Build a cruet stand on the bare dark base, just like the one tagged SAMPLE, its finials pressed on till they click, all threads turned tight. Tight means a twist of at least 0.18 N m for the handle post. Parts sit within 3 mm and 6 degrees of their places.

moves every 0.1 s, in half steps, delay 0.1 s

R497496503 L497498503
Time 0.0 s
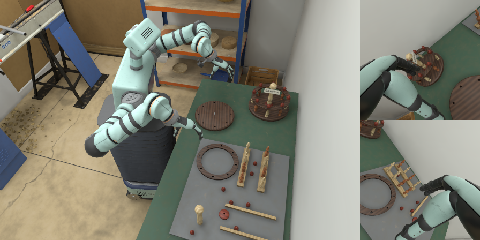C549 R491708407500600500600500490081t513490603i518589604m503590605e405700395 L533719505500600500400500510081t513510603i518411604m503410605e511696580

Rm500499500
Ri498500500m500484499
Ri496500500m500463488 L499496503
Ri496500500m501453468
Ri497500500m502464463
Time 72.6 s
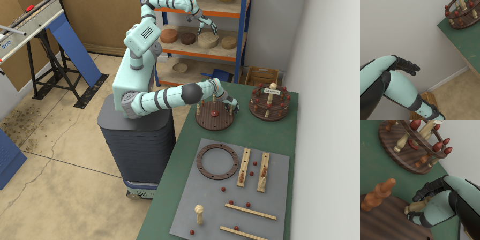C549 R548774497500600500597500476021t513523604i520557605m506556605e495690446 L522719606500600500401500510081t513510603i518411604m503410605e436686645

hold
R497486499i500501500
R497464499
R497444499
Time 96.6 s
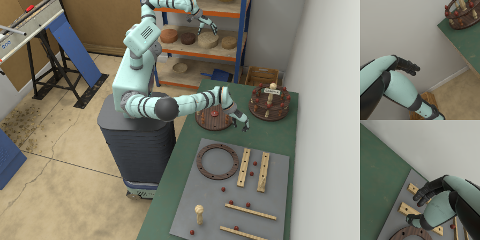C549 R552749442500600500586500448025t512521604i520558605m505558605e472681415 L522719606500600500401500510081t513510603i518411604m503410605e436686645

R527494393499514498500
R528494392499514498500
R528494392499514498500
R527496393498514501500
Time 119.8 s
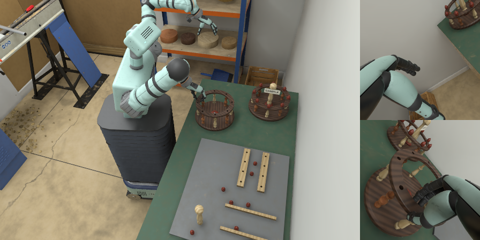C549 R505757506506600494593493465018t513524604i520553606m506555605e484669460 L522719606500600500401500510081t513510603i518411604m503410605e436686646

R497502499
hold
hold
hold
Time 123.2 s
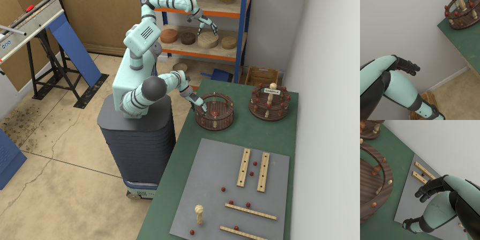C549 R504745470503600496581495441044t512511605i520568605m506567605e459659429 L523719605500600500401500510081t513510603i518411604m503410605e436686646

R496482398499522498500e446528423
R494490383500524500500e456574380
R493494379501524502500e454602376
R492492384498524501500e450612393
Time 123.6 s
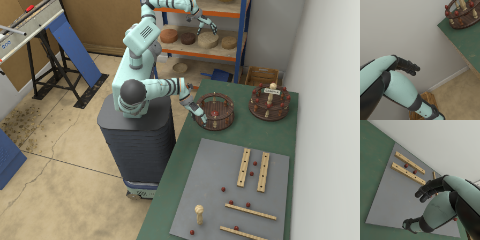C549 R503741446503600497569496428044t512511605i520568605m506568605e441669408 L522719606500600500401500510081t513510603i518411604m503410605e436686646

R492488388498524501500e449616415
R493488390498524501500e450614434
R493490390498524501500e455600456
R492492388498526501500e459578474
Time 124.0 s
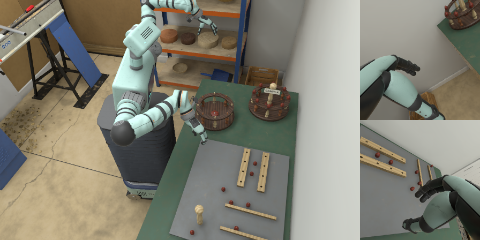C549 R502740425502600498558498418044t512511605i520568605m506568605e432689395 L522719605500600500401500510081t513510603i518411604m503410605e436686646

R493490386498526501500e464558487
R493488386498524501500e467532494
R491490387498524501500e473516498
R492490388498524501500
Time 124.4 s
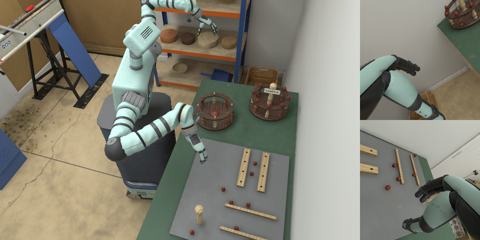C549 R501738397501600500540499408044t512511605i520568605m506568605e421704390 L522719605500600500401500510081t513510603i518411604m503410605e436686646

R492490388498524501500
R492492388498524501500
R494496388498524501500
R495502389498518501500
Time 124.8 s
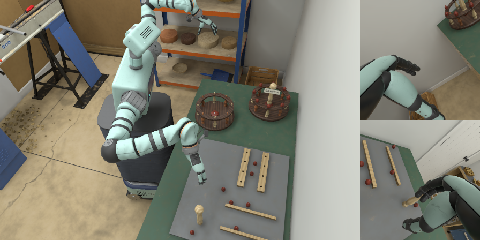C549 R500737373500600501523501403044t512511605i520568605m506568605e421704390 L522719605500600500401500510081t513510603i518411604m503410605e436686646

R492506395497512499500
R493516416
R495524441
R496516469
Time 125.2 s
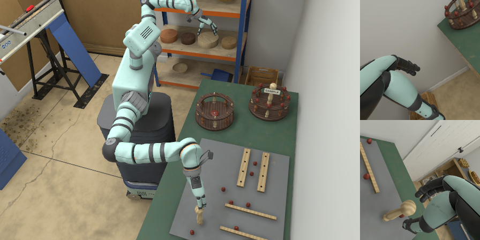C549 R499740353500600501516501401044t512511605i520568605m506568605e422703390 L522719605500600500401500510081t513510603i518411604m503410605e436686646

hold
hold
R498496501
R498498501
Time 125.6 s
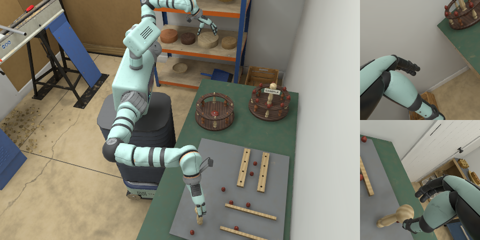C549 R499741350500600500516500401044t512511605i520568605m506568605e422703390 L522719605500600500401500510081t513510603i518411604m503410605e436686646

R496512502
R494526502
R494534502
R496534502
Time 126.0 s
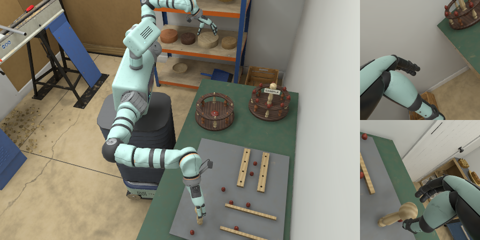C549 R499747350500600499516499401044t512511605i520568605m506568605e421704390 L522719605500600500401500510081t513510603i518411604m503410605e436686646

R498518501
R498504501
hold
Rt500503500i500498500m500498500
Rt500506500i500495500m500495500
hold
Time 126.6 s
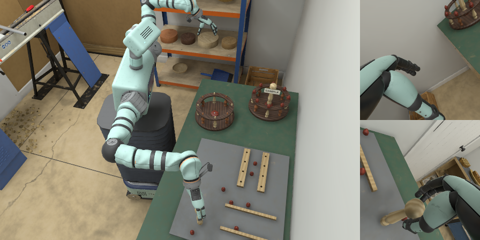C549 R499750350500600499516499401042t512512605i520567605m506567605e421704390 L522719605500600500401500510081t513510603i518411604m503410605e436686646

Rt500505500i500495500m500495500
Rt500504500i500495500m500495500
Rt500504500i500495500m500495500
Rt500505500i500495500m500495500
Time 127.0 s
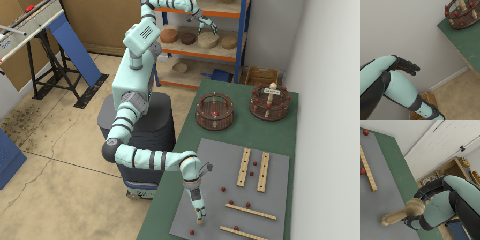C549 R499750350500600500516500401032t513517605i520561605m506561605e421704390 L522719605500600500401500510081t513510603i518411604m503410605e436686646

Rt500501500i500499500m500499500
Rt501507498i499498499m500498499
Rt501512497i499496499m500496498
Rt501515496i499494498m500494497
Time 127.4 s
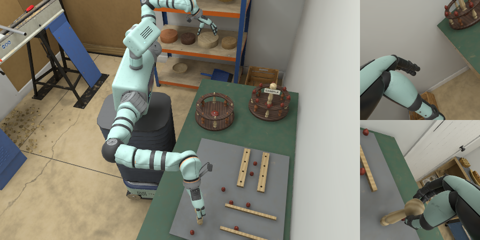C549 R499750350500600500516499401029t513519604i520559605m506560605e421704390 L522719605500600500401500510081t513510603i518411604m503410605e436686646

R498492501i499493499
R498488501m499493498
R499484503
R497480503
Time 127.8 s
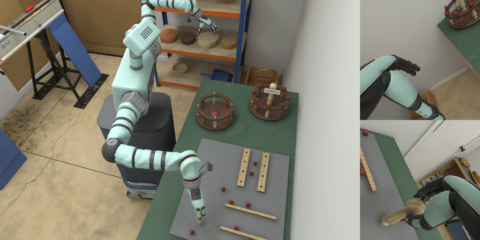C549 R499748350500600499516499401028t513519604i520559606m505560605e421704390 L522719605500600500401500510081t513510603i518411604m503410605e436686646

R496476502
R498476501
R498482501
hold
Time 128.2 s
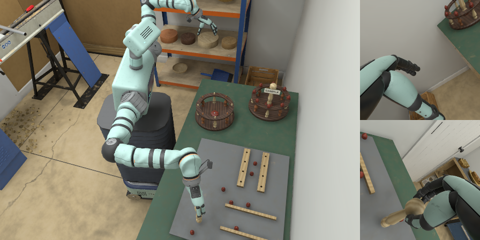C549 R499744350500600499516499401028t513519604i520559606m505559605e421703390 L522719605500600500401500510081t513510603i518411604m503410605e436686646

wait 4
R497496503
hold
R499496503
Rt499513497i499492498
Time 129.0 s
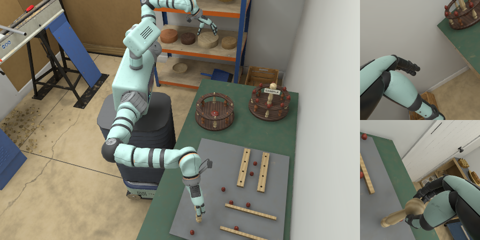C549 R499744351500600499516499401028t513519604i520559606m505559605e421703390 L522719605500600500401500510081t513510603i518411604m503410605e436686646

hold
hold
R499484509500496500500
R500468520500488500500
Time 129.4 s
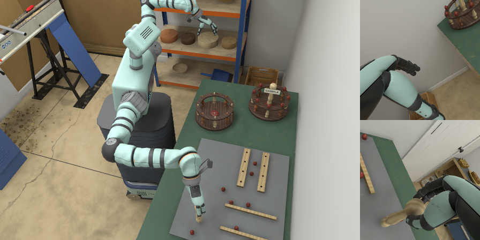C549 R499743351500600500517500401027t511519604i520559605m505560605e421703390 L522719605500600500401500510081t513510603i518411604m503410605e436686646

R505456542500480500500
R510450565500472500500
R513450583500466500500
R515454591500464500500
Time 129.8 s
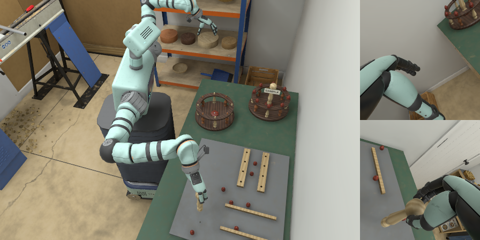C549 R501734364500600499536499407027t511519604i520559605m505560605e418704391 L522719605500600500401500510081t513510603i518411604m503410605e436686646

R516458595502464499500
R516460595502464499500
R514466585502468499500
R511472573502472499500t502513497
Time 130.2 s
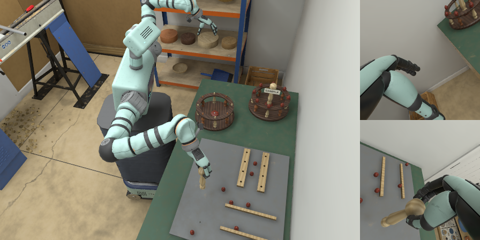C549 R505726384501600499559499419027t511519604i520559605m505560605e419703391 L522719605500600500401500510081t513510603i518411604m503410605e436686646

R509476563503476501500
R510478559503478501500
R512476569500474500500
R513474583500470500500
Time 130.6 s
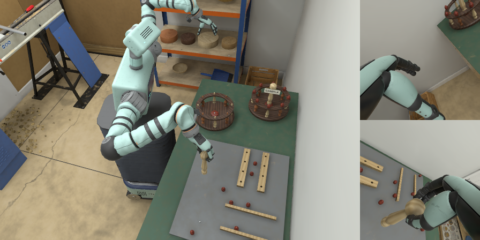C549 R507721398501600499573499432027t512519604i520559605m505559605e422700391 L522719605500600500401500510081t513510603i518411604m503410605e436686646

R516472593502466499500
R516472600502464499500
R517474601502462499500
R517476601502462499500
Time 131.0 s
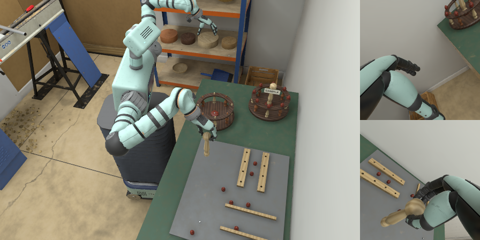C549 R511716419501600500588499453027t512519604i520559605m505559605e428695392 L522719606500600500401500510081t513510603i518411604m503410605e436686646

R517478601502464499500e537460517
R517484601502464499500
R517486601502462499500
R518492603504462498500
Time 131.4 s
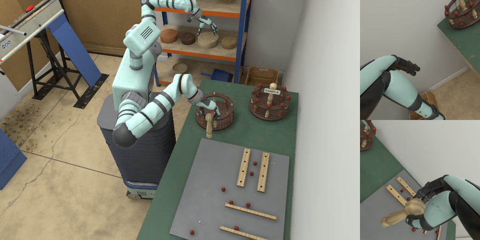C549 R515713441501600500598499480027t512519604i520559605m505559605e437686397 L522719606500600500401500510081t513510603i518411604m503410605e436686646

R518498603504464498500
R517504601502464499500
R519510601501462497500
R518518599503462497500
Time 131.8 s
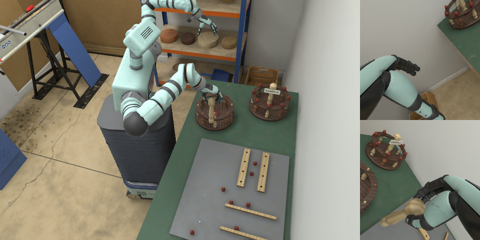C549 R519714464501600501600499507027t512519604i520559605m505559605e448679403 L522719606500600500401500510081t513510603i518411604m503410605e436686646

R514526590504466498500e550484531
R513530577504470498500
R509526557502476499500
R506522541502482499500
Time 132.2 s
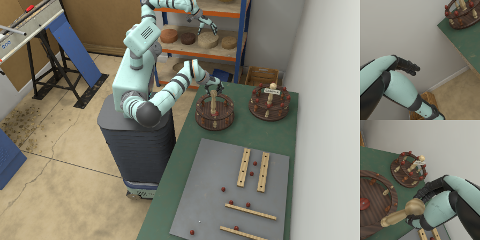C549 R522721481501600502596498529027t512519604i520559605m505559605e459677410 L522719606500600500401500510081t513510603i518411604m503410605e436686645

R506526541502482499500
R508536549502478499500
R510550559502476499500
R511560563502476499500
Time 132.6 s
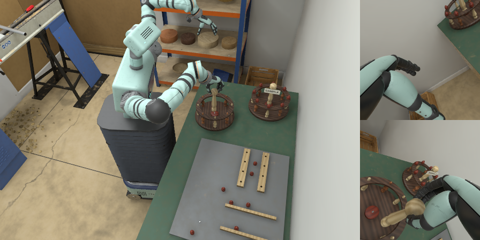C549 R524729492501600502590498544027t512519604i520559605m505559605e468678414 L522719606500600500401500510081t513510603i518411604m503410605e436686645

R508560549502484499500
R503552527
R498532510
R496510502
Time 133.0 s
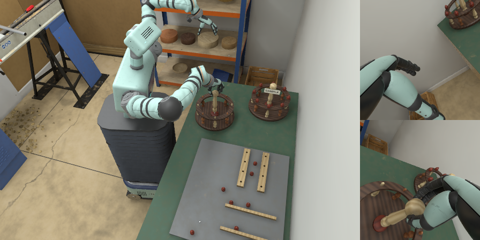C549 R526740499501600503587498550027t512519604i520559605m505559605e475682418 L523719606500600500401500510081t513510603i518411604m503410605e436686645

hold
hold
hold
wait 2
R498496496
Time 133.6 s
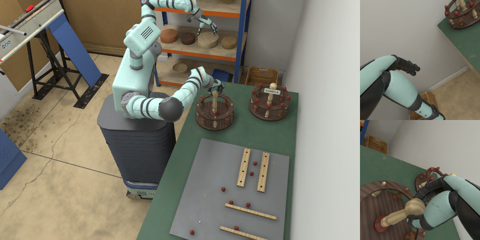C549 R526741499501600503587498550027t512519604i520559605m505559605e476682419 L522719606500600500401500510081t513510603i518411604m503410605e436686645

hold
hold
hold
R497504499
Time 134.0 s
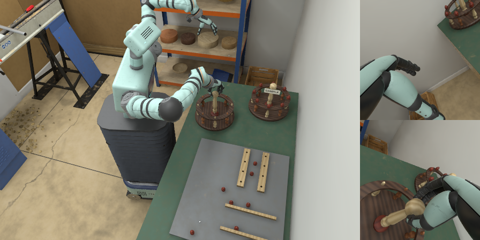C549 R526741499501600503587497550027t512519604i520559605m505559605e476682418 L522719606500600500401500510081t513510603i518411604m503410605e436686645

R495508498
R495508498
R497506499
R500504500496500502500
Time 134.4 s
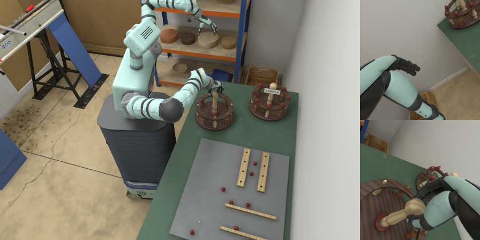C549 R525743499501600503587497550027t512519604i520559605m505559605e476683418 L522719606500600500401500510081t513510603i518411604m503410605e436686645

R502500499494508502500
R500500500496546502500e507462543
R500500500498586501500
R500500500498606501500
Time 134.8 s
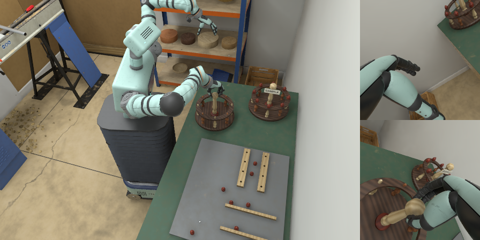C549 R526743499500600501596500528027t512519604i520558605m505559605e477680423 L522719606500600500401500510081t513510603i518411604m503410605e436686646

R500500500497612499500
R497498499499612498500
R497498497499612498500
R497500497497612499500
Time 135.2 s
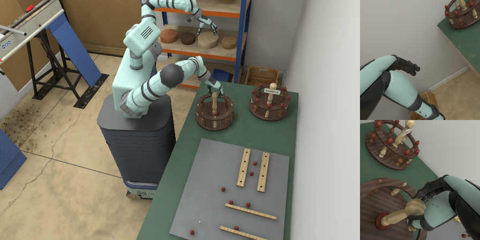C549 R526744499500600501580501439027t511519604i520558605m505559605e478663454 L522719606500600500401500510081t513510603i518411604m503410605e436686646

R497498499498612501500
R497498499498612501500
R497500497500592500500e497510597
R497500499499548498500
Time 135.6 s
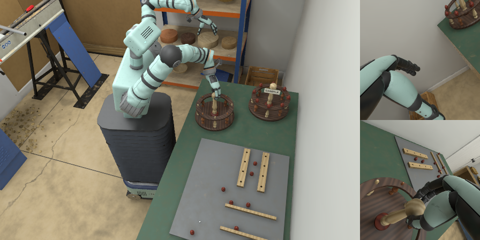C549 R526744499500600500513500401027t511519604i520558605m505559605e476662478 L522719606500600500401500510081t513510603i518411604m503410605e436686646

R497500499499516498500
hold
hold
Rt501510498i499495499m501495499
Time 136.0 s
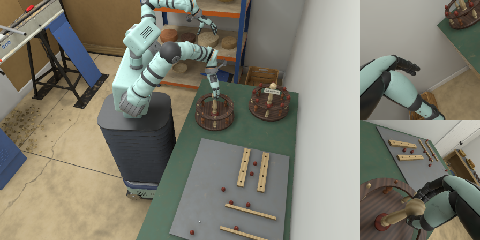C549 R526744499500600499506499400027t511519604i520558605m505559605e476662480 L522719606500600500401500510081t513510603i518411604m503410605e436686646

Rt500503500i500498500m500498500
Rt500499500i500501500m500501500
Rt500499500i500501500
Rt500498500i500502500m500502500
Rt500498500i500502500m500502500
Rt500497500i500503500m500503500
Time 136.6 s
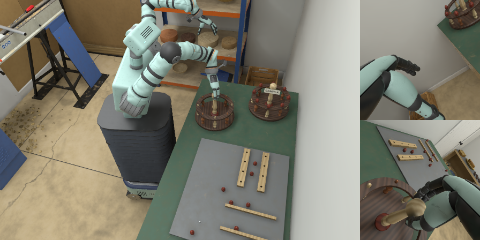C549 R526744499500600499506499400034t511515604i520562605m505562605e476662480 L522719606500600500401500510081t513510603i518411604m503410605e436686646

hold
R497496497t501498500i500503500
Rm500501500
R497498499501492502500
R497498499501458502500t501500500
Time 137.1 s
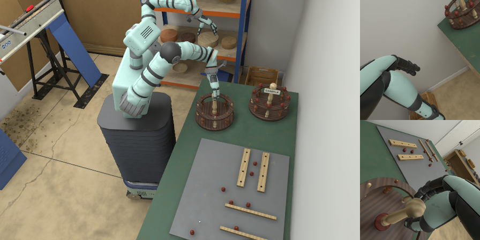C549 R526744499500600500509500400038t512514604i520564605m505564605e476662480 L522719606500600500401500510081t513510603i518411604m503410605e436686646

R498498496503420501500
R497496497502404499500
R497496497500400500500
R497498497500400500500
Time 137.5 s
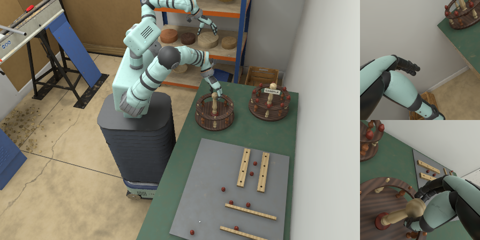C549 R526744499499600499569500428038t512514604i520564605m505564605e475660463 L522719606500600500401500510081t513510603i518411604m503410605e436686646

R497498499502400499500
R497498499502400499500
R499498498500400500500
R498498496501400502500
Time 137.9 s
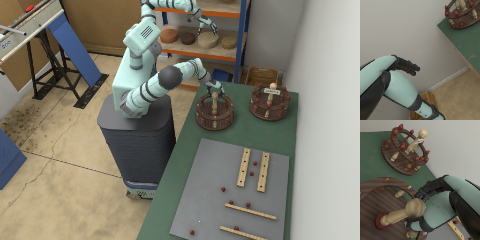C549 R526744499500600499600500496038t512514604i520564605m505564605e477668437 L522719606500600500401500510081t513510603i518411604m503410605e436686646

R498498494501400502500
R498498496503400501500
R498500496503400501500
R498500496503400501500
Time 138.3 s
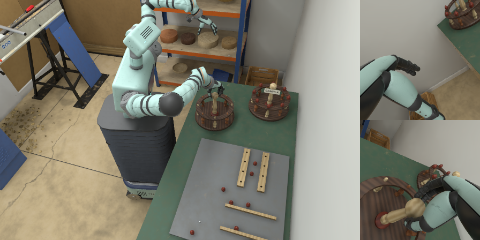C549 R526744499500600498575501566038t512514604i520564605m505564605e477683419 L522719606500600500401500510081t513510603i518411604m503410605e436686646

R499498498503400501500t500503500i500497500m501498500
R500498500501400502500t500505500i500495500m501495500
R500498500501406502500i500495500
R498498501503442503500t500502500i500499500m500499500
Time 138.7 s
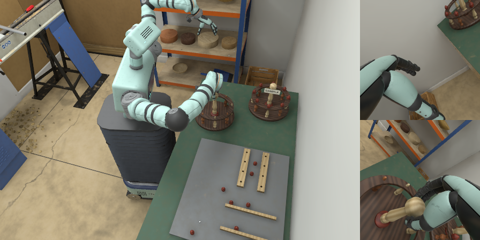C549 R526744499502600498511501599031t512517604i520561606m506561605e483697417 L522719606500600500401500510081t513510603i518411604m503410605e436686646

R496498500503488503500t501506499i500497499m499499499
R495498498501544502500t501512497i499494498m499496498
R495498498498588501500t501515496i499493498m500494498
R496496500500606500500t502514497e463418509
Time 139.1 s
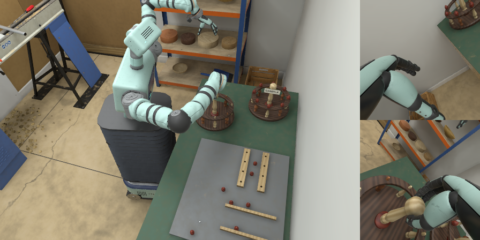C549 R526744498500600498536502593028t511520604i520561605m505559604e480693415 L522719606500600500401500510081t513510603i518411604m503410605e435686645

R496496502502610499500t503514497i499491499m500494499
R497496503502612499500
R497496503501612497500
R499496503499612498500
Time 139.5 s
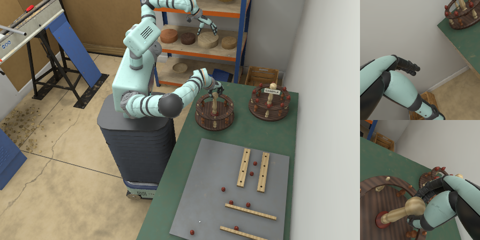C549 R526744498499600499593501537027t511520604i520560605m505559605e476675425 L522719605500600500401500510081t513510603i518411604m503410605e436686646

R499496503499612498500
R499496503499614498500t504513497i499494498m500496499
R501496502499614498500t505512498i499494499m500497499e493444642
R500496500497612499500t505511498i499495499
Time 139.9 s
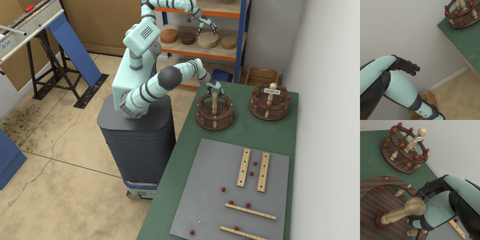C549 R526744499498600501594502465027t511519604i520559605m505558605e476665443 L522719606500600500401500510081t513510603i518411604m503410605e436686646

R500496500497604499500t503508498i499496499m500498499
R500496500499566498500t500503500i500499500m500499500
R499496498499524498500t499500500i501500500m500501500
Rt500499500i500501500m500501500
